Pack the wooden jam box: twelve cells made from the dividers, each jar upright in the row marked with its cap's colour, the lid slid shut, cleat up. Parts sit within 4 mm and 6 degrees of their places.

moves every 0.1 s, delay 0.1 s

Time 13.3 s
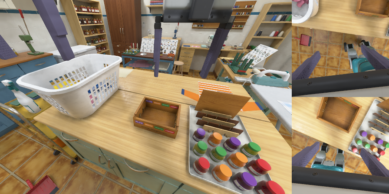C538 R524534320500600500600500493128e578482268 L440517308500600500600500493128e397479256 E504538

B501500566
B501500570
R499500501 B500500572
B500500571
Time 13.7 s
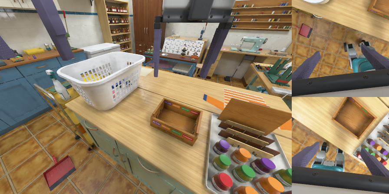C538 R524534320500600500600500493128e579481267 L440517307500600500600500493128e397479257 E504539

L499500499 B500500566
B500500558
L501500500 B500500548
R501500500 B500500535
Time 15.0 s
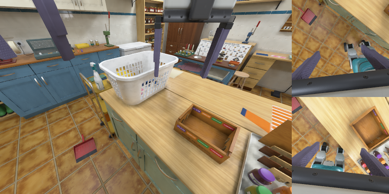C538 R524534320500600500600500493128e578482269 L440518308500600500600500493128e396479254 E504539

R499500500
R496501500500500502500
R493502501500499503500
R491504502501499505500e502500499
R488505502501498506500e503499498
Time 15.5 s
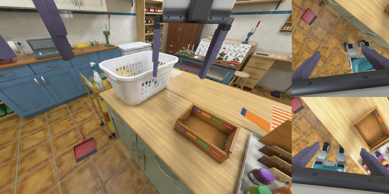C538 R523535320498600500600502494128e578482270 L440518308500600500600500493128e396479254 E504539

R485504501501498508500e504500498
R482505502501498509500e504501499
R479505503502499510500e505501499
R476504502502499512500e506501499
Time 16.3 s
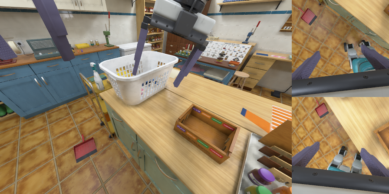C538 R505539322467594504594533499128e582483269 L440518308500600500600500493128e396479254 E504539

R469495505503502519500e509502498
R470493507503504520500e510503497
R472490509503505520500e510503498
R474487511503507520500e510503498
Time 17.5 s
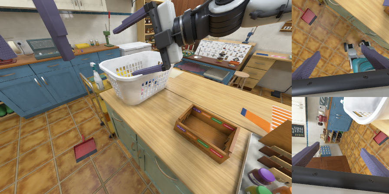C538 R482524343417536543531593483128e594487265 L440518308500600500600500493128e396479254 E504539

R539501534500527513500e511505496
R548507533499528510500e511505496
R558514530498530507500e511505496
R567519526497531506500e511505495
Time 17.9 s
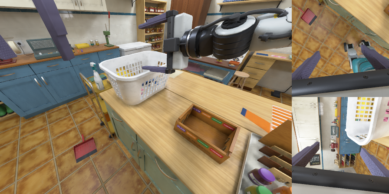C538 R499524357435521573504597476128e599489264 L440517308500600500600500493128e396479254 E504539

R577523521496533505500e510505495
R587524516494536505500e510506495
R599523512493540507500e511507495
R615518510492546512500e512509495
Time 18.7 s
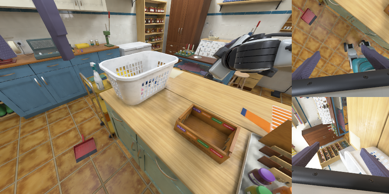C538 R588539369538534586440580494128e613498258 L440517308500600500600500493128e396479254 E504539

R598501479510547533500e510510496
R587506471511545531500e510511495
R578512465511543530500e509511495
R568515461510542528500e509511494
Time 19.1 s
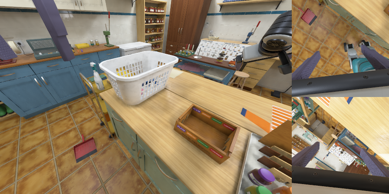C538 R632541359566554552425539553128e618503255 L440518308500600500600500493128e396479254 E504539

R557517458509540527500e509511495
R547518457509538525500e509510494
R539519458508537523500e508510494
R531519459507535521500e507509495
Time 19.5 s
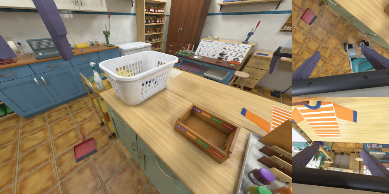C538 R657548341560577522462503592128e622508252 L440517308500600500600500493128e396479254 E504539

R524519461506532520500
R518517464505530519500
R514515467504528518500
R510513470503526516500
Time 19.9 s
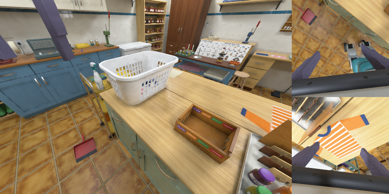C538 R668556324540592505512490599128e625513250 L440518308500600500600500493128e396479254 E504539

R507512473503523514500
R505510476503520513500
R504509479502518512500
R502507483502516510500
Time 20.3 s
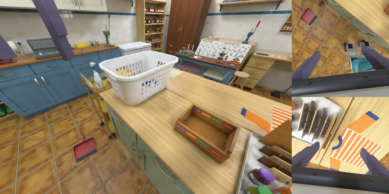C538 R671562312518598499548492587128e628516247 L440518308500600500600500493128e396479254 E504539

R501506486501514508500
R501504488501511507500e501499498
R501503491501508506500
R500501493501506504500
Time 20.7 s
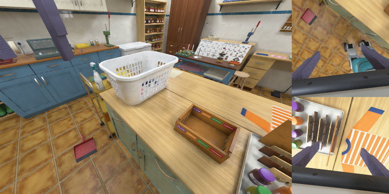C538 R672565305504600499567498575128e628518246 L440518308500600500600500493128e396479254 E504539

R500501496500504503500
hold
R500500500
hold
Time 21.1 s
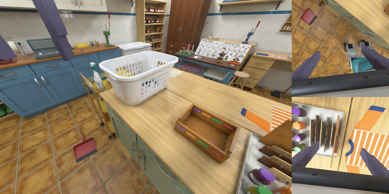C538 R672565304499600500571500570128e628518246 L440518308500600500600500493128e396479254 E504539

hold
R500506497500500500460 L500500500500500500460
R501513494500501500460 L500500500500500500460
R501524489500502500460 L500500500500500500460
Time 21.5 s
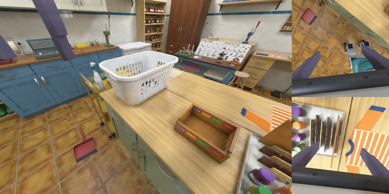C538 R672566303500600500571500570128e629518245 L440518308500600500600500493128e396479254 E504539

R501533486501502499460
R501536487501501500460 L500500500500500500460
R501534492500501500462 L500500500500500500460
R500533497 L500500500500500500460
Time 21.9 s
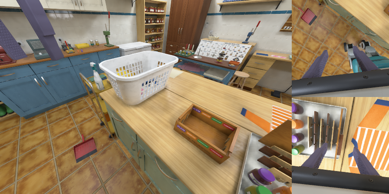C538 R673579298500600501573499568069e633527235 L440518308500600500600500493069e396479254 E504539

R500531499 L500500500500500500472
R500525499
R500517500
R500509500
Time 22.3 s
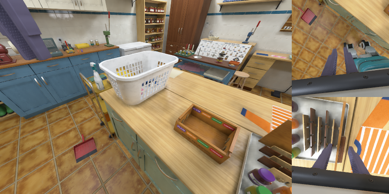C538 R673592297501600500573500568050e635531232 L440518308500600500600500493020e396479254 E504539

hold
hold
R500499500500500500460
R500499500500500500460
R500500501500500500460
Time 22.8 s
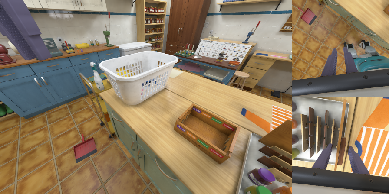C538 R673594297501600500573500568050e635532232 L440517308500600500600500493020e396479254 E504539

R500500501500500500460
R500500500500500500474
hold
R500499500
R500492500
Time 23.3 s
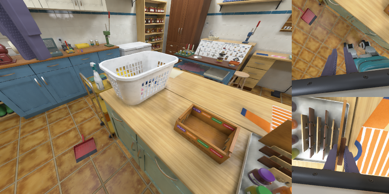C538 R673594297500600500573500568019e635532232 L440517308500600500600500493020e396479254 E504539

R500483500
R500473500
R499465500
R498456500
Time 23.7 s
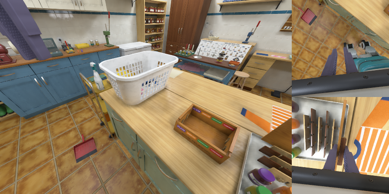C538 R673587297500600500573500568019e634531233 L440517308500600500600500493020e396479254 E504539

R493451500
R479457499
R464468498
R454482498e502502485 L500500500
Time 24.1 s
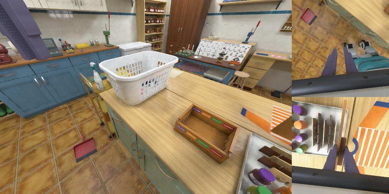C538 R668568297501600500573499568019e633525235 L440518308500600500600500493020e396479254 E504539

R448492497
R446497497
R446498497e501502492
R445498497e500497494
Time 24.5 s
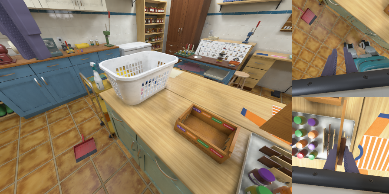C538 R647562296502600501573498568019e635528229 L440517308500600500600500493020e396479254 E504539

R445497497
R445498497
R445498498
R445498498
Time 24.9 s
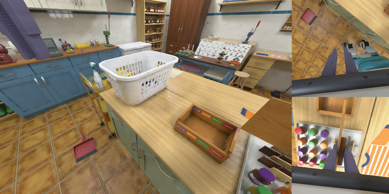C538 R624561295502600500573498568019e634526228 L440517308500600500600500493020e396479254 E504539

R445497497
R445498497e494480510
R445498497
R446497497
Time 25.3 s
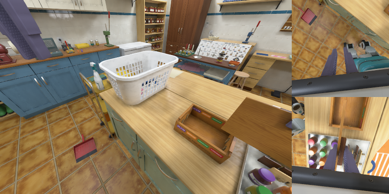C538 R601560294502600500573498568019e633520232 L440517308500600500600500493020e396479254 E504539

R450498497
R462499498
R475500499
R488500500
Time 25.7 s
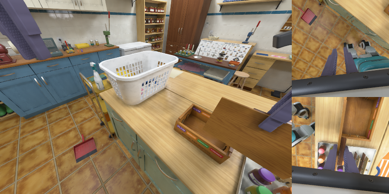C538 R581559293502600500573498568019e628511239 L440517308500600500600500493020e396479254 E504539

hold
R499500500
hold
hold
B500500497
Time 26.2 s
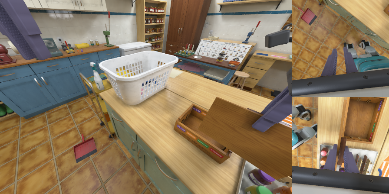C538 R578559293501600500573500568019e627510240 L440517308500600500600500493020e396479254 E504539

B500500491
B500500485
B500500479
R500500499 B500500472
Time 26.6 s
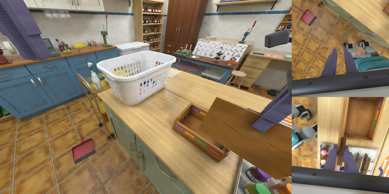C538 R578559293501600500573499568019e627510240 L440517308500600500600500493020e396479254 E504539

B500500466
L501500500 B500500461
R501499500 B500500456
B500500451
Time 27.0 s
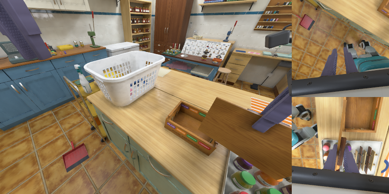C538 R578559293501600500573499568019e628510240 L440517308500600500600500493020e396479254 E504539

B500500445
B500500441
B500500436
R500500499 B500500432
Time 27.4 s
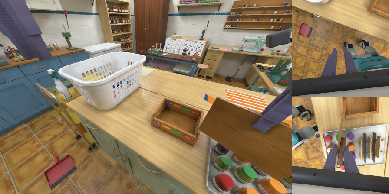C538 R578559293501600500573500568019e628510240 L441517308500600500600500493020e396479254 E504539

B500500429
L501500500 B500500426
R500499500 B500500423
B500500420
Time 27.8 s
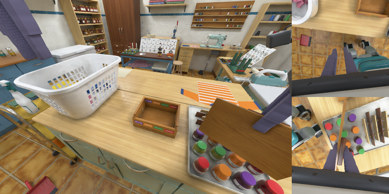C538 R578559292501600500573500568019e628510239 L441517308500600500600500493020e396479254 E504539

L500500500 B500500419
B500500417
B500500416
B500500415
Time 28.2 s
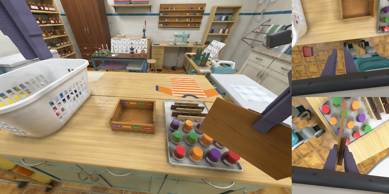C538 R578559292500600500573500568019e628510239 L441517308500600500600500493020e397479254 E504539

B500500415
B500500416
B500500417
B500500418
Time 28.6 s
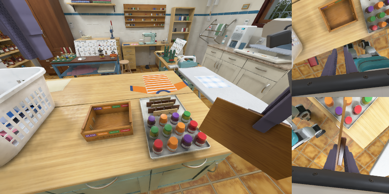C538 R578559292500600500573500568019e628510239 L441517308500600500600500493020e397479254 E504539

B500500419
B500500422
B500500425
B500500428
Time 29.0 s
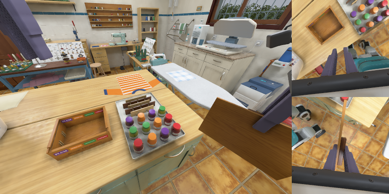C538 R578559292500600500573500568019e628510239 L441517308500600500600500493020e397479254 E504539

B500500431
B500500434
B500500439
B500500444
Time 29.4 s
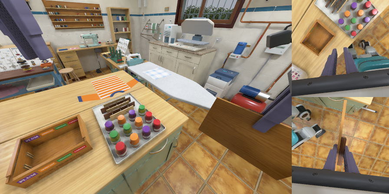C538 R578559292500600500573500568019e628510239 L441517308500600500600500493020e397479254 E504539

L499500500 B500500448
B500500453
B500500459
B500500465
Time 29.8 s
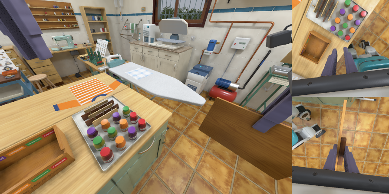C538 R578559292500600500573500568019e628510239 L441517308500600500600500493020e396479254 E504539

B500500470
R499499500 B500500476
L499500499 B500500483
R499499501 B500500489
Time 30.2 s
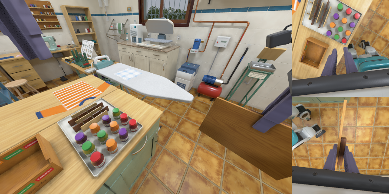C538 R578559292501600500573500568019e628510240 L441517308500600500600500493020e396479254 E504539

hold
hold
R500500500
hold
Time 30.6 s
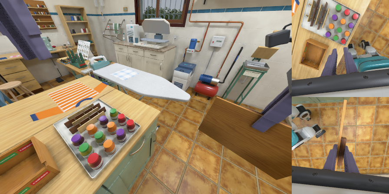C538 R578559293501600500573500568019e627510240 L440517308500600500600500493020e396479254 E504539

hold
E505498
E526491
E558481
E591470
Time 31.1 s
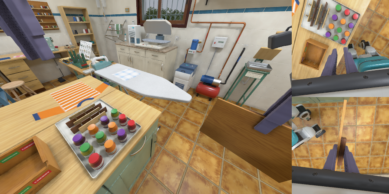C537 R580559290501600500575500566019e628510236 L443518309500600500600500490020e397479257 E505538

E614463
E620461
E607465
E578474
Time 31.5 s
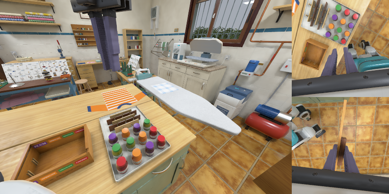C529 R597562249501600500596500528019e618513180 L481520324500600500586500449020e418482297 E530530

hold
hold
hold
hold
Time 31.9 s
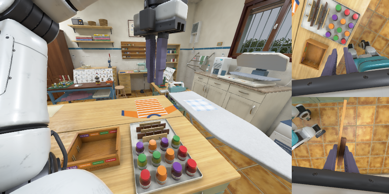C524 R599564222500600500600500501019e600515150 L507522325500600500570500428020e438484315 E545525

hold
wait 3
L499500502
L496500505500498499500
L493500509500497498500
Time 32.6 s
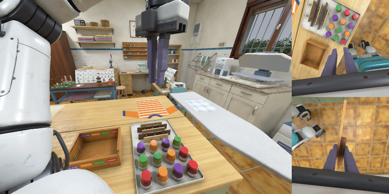C524 R599564222500600500600500501019e600515149 L507522326500600500569500428020e438484316 E546525

L491500512500496497500e488503499
L488500515499494497500e486503498
L485500518499493496500e483505499
L482502521499493495500e479508501
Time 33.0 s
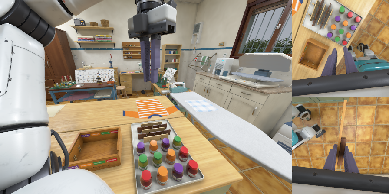C524 R599564222500600500600500501019e600515149 L503522331505600499575496434020e434486316 E546525

L479504523498492495500e477510501
L476506525498491494500e476512500
L474508527498490493500e474515500
L472512528497490493500e473518501
